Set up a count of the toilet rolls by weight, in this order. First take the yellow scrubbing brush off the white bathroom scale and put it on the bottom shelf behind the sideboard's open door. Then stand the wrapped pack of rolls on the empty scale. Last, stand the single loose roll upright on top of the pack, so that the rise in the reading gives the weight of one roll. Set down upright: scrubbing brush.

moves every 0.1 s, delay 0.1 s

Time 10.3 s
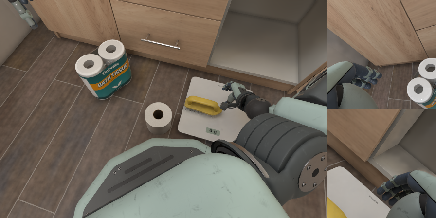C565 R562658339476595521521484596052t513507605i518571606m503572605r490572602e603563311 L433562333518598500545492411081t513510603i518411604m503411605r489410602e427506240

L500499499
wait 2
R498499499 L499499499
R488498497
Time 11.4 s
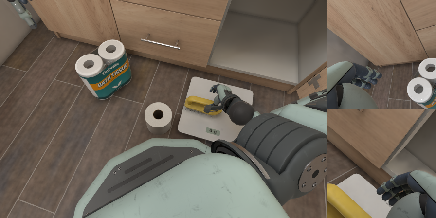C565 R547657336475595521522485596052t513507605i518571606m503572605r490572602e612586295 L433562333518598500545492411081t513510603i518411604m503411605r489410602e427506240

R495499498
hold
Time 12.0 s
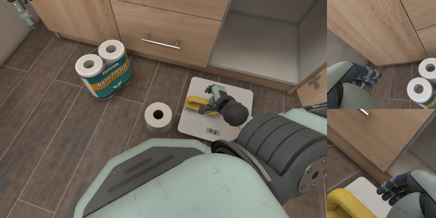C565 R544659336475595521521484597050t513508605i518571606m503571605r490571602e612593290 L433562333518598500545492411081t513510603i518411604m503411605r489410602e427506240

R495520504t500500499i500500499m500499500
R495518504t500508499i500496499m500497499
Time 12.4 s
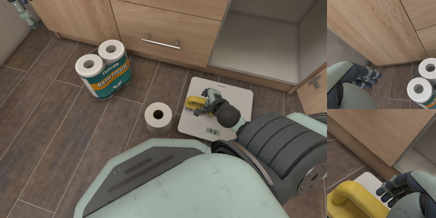C565 R542668338475595521522484596041t513513604i518567605m503567605r490568602e610601286 L433562333518598500545492411081t513510603i518411604m503411605r489410602e427506240

Rt500498500i500500501m500500501
Rt500498500
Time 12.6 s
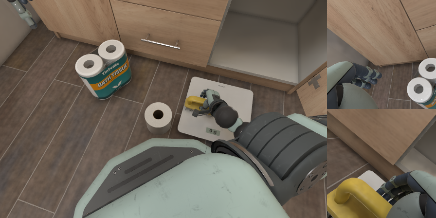C565 R542669338475595521522484596038t513515604i518566605m503566605r490568602e610602286 L433562333518598500545492411081t513510603i518411604m503411605r489410602e427506240

Ri500501500m500501500
Rt500501501i500498500m500497500r500498500
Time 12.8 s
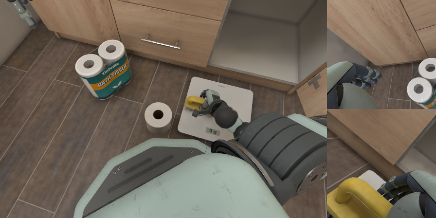C565 R542669338475595521522484596041t513513604i518566606m503566606r490568602e610602286 L433562333518598500545492411081t513510603i518411604m503411605r489410602e427506240

Rt500505500i500495499m500494499r500495500
Rt500505500i500495500r500495500
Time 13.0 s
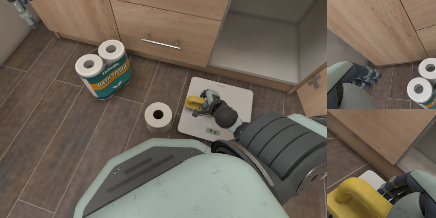C565 R542669338475595521522484596037t513514605i518565605m503564605r490566602e610602286 L433562333518598500545492411081t513510603i518411604m503411605r489410602e427506240

Rt500505500i500495500m500494500r500495500
Rt500504500i500496500m500495500r500495500
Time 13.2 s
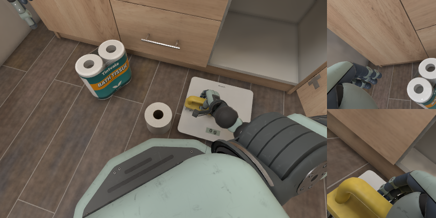C565 R542669338475595521522484596031t513517604i518561605m504560605r490563602e610602286 L433562333518598500545492411081t513510603i518411604m503411605r489410602e427506240

Rt500504500i500495500m500496500r500495500
Rt500504500i500495500m500495500r500495500
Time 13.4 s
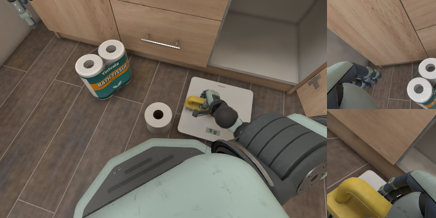C565 R542669338475595521522484596026t513520605i518559605m504557605r490559602e610602286 L433562333518598500545492411081t513510603i518411604m503411605r489410602e427506240

Rt500504500i500495500m500495500r500495500
Rt500504500i500495500m500495500r500495500
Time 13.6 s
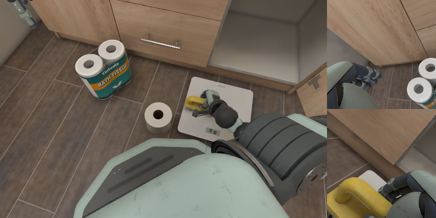C565 R542669338475595521522484596021t513522605i518556605m504554605r490557602e610602286 L433562333518598500545492411081t513510603i518411604m503411605r489410602e427506240

Rt500504500i500495500m500495500r500495500
Rt500504500i500495500m500495500r500495500
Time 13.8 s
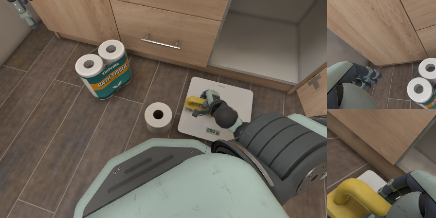C565 R542669338475595521522484596016t513524605i518553606m504552605r490553602e610602286 L433562333518598500545492411081t513510603i518411604m503411605r489410602e427506240

Rt499500500i500499500m500495500r500495500
Rm500495500r500494500
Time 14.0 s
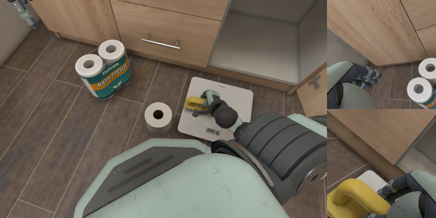C565 R542669338475595521522484596014t513524605i518553606m504549605r490551602e610602286 L433562333518598500545492411081t513510603i518411604m503411605r489410602e427506240

Rm500495500r500494500
Rm500495500r500494500
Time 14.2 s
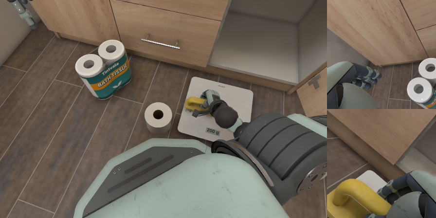C565 R542669338475595521522484596013t512523605i518553606m504546605r490547603e610602286 L433562333518598500545492411081t513510603i518411604m503411605r489410602e427506240

Rt501505499i500496499m500500499
Rt501507499i500495499m500501499
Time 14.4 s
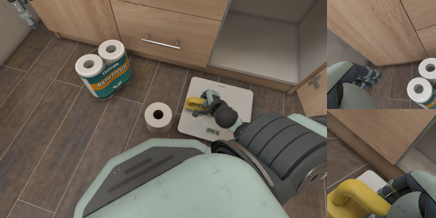C565 R542669338475595521522484596012t512523605i518552606m504544605r490544603e610602286 L433562333518598500545492411081t513510603i518411604m503411605r489410602e427506240

Rt501506499i500496499
hold
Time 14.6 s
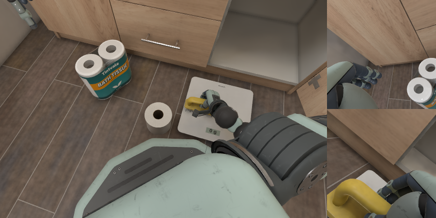C565 R542669338475595521522484596011t513525605i518552606m503545605r490544603e610602286 L433562333518598500545492411081t513510603i518411604m503411605r489410602e427506240

Rt500505499i500496499m500499500r500498499
Rt500506499
R500497500
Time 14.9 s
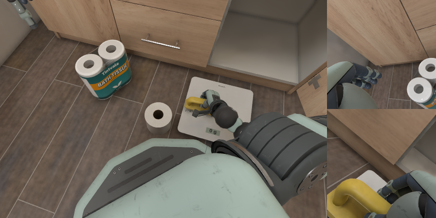C565 R542669338475595521522484596011t513525605i518552606m503545605r489543602e610602286 L433562333518598500545492411081t513510603i518411604m503411605r489410602e427506240

R502490501i500495499
R506482503
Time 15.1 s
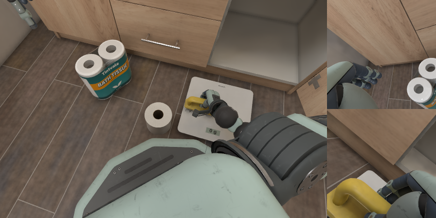C565 R542668338475595521522484596010t513525605i518552606m503545605r489543602e610600287 L433562333518598500545492411081t513510603i518411604m503411605r489410602e427506240

R513478508500498500500t500506498
R518478511500497500500
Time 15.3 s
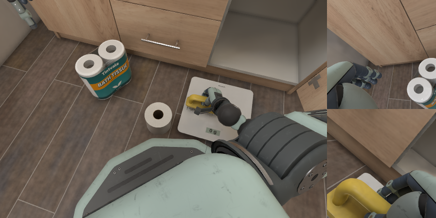C565 R545663339475595521521484597010t513525605i518552606m503545605r489543602e611590293 L433562333518598500545492411081t513510603i518411604m503411605r489410602e427506240

R521480513500497500500t500508498i499494498
R523483515500497500500
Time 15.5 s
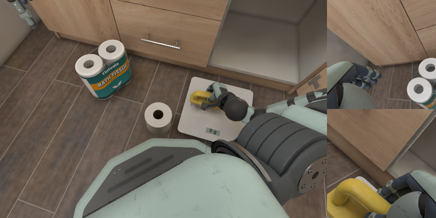C565 R549659342474594520518484597010t513526604i518551606m503545605r489543602e608573304 L433562333518598500545492411081t513510603i518411604m503411605r489410602e427506240

R527484518500496500500
R531484521500496499500
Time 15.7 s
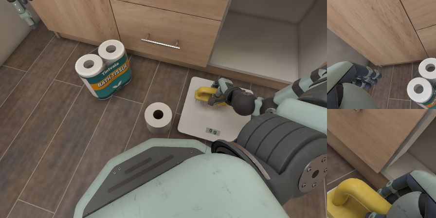C565 R554656346473594520515484598009t512526604i518551606m503545605r489543602e601560313 L433562333518598500545492411081t513510603i518411604m503411605r489410602e427506240

R537483525500496499500
R541483529500496500500
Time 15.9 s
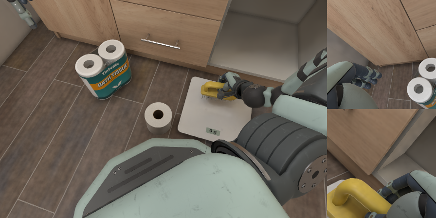C565 R562653351473595519512484598009t512526604i517551606m503545605r489543602e594550316 L433562333518598500545492411081t513510603i518411604m503411605r489410602e427506240

R542484532500497500500
R540486534
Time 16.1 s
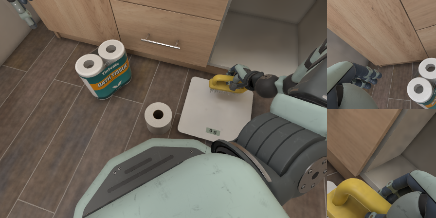C565 R570650358472594518509484598009t512526604i517551606m503545605r489543602e590544317 L433562333518598500545492411081t513510603i518411604m503411605r489410602e427506240

R539488536500501499500
R537490538500504499500
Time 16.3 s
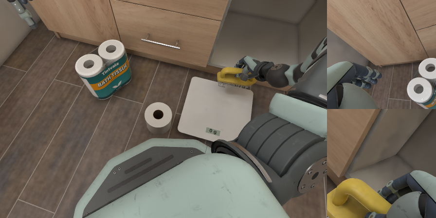C565 R579647365473595518509484598009t512526604i517551606m503545605r489543602e589542317 L433562333518598500545492411081t513510603i518411604m503411605r489410602e427506240

R535492540500506500500
R532494542501508500500
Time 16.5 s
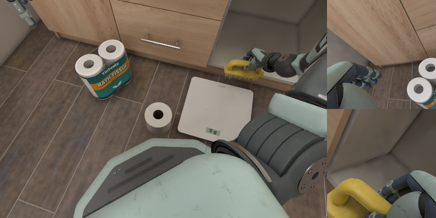C565 R586646374473595519513484598009t512526604i517551606m503545605r489543602e589543318 L433562333518598500545492411081t513510603i518411604m503411605r489410602e427506240

R531496543501510499500
R528499542500510499500
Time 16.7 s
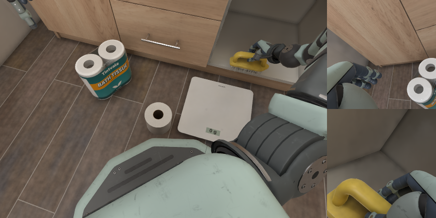C565 R593645383475595521520484597009t512526604i517551606m503545605r489543602e589545318 L433562333518598500545492411081t513510603i518411604m503411605r489410602e427506240

R524504538500509500500e507521503
R519509529500507500500
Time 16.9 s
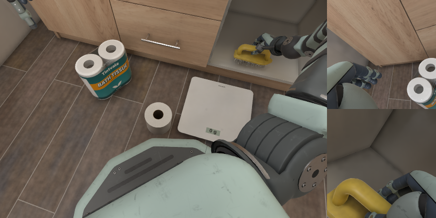C565 R598646392476595522526485595009t512526604i517551606m503545605r489543602e590549319 L433562333518598500545492411081t513510603i518411604m503411605r489410602e427506240

R512513517501504499500
R505513508501502499500
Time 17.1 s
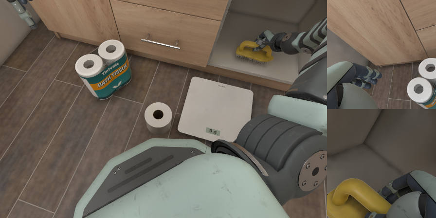C565 R601649396477595523529484594009t512526604i517551606m503545605r489543602e591554320 L433562333518598500545492411081t513510603i518411604m503411605r489410602e427506240

R502510502
R500505500
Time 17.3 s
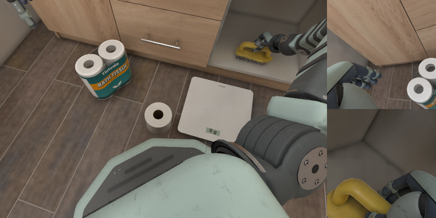C565 R601652396477595523530484594009t512526604i517551606m503545605r489543602e592557320 L433562333518598500545492411081t513510603i518411604m503411605r489410602e427506240

R500502499
R500502499
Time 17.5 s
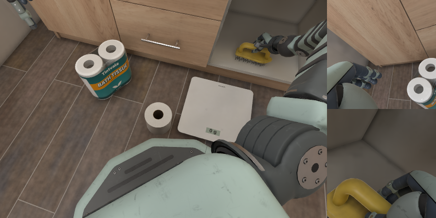C565 R601652396477595523530484594009t512526604i517551605m503545605r489543602e592558320 L433562333518598500545492411081t513510603i518411604m503411605r489410602e427506240

R500502499
R500501500
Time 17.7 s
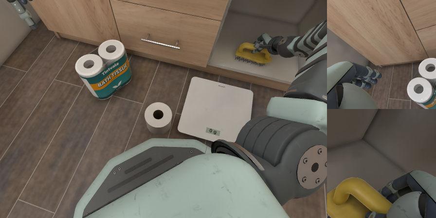C565 R601653396477595523530484594007t512528604i517550605m503544605r489543602e592558320 L433562333518598500545492411081t513510603i518411604m503411605r489410602e427506240

hold
Rt500505499m500499500r501498499
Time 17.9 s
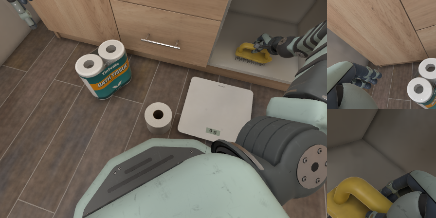C565 R601653397477595523530484594006t512528604i517550605m504544605r490542602e592559321 L433562333518598500545492411081t513510603i518411604m503411605r489410602e427506240

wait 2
R499500499t500503499i500497499
Rt499492502i500511501m500508501r499501500
Rt499471501i501535498m499530502r498515503
